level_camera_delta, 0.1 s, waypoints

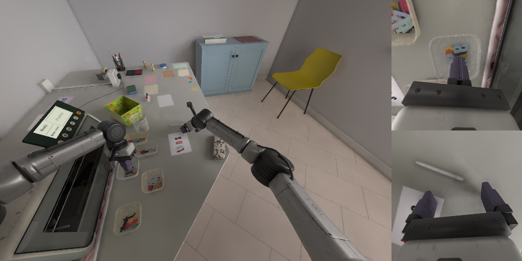R -34 540 536, -40 76 51, 76 -3 65, 94. L -296 520 272, 9 95 -31, -100 8 -2, 0. Base. Camera 564, 0 74 68, 100 0 0

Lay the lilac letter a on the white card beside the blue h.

R500500500500500499500 L501500500488493503501 B500501500
